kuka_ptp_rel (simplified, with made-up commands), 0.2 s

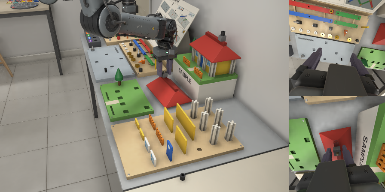R joints 5 -3 -34 71 -4 -76 -58, 380 -17 79, 0 1 -100, 100 9 0, 36. L joints -22 -1 5 117 6 -94 -11, 300 280 196, 0 0 -100, 0 -100 0, 94. Torso joints 686. Base. Camera 2 -941 611, 24 80 -55, 95 -30 -1

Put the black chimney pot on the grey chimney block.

R: PTP_REL {A1 -1.94, A2 1.18, A3 1.16, A4 6.70, A5 -0.97, A6 -4.49, A7 -0.22}
R: GRIP(28.4)
